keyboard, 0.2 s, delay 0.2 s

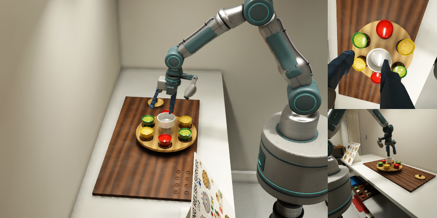R 20 993 1582, -9 100 0, 98 9 -20, 67. Base. Camera 2026, 0 53 85, 100 0 0

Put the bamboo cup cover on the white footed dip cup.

> a9 w40 e8
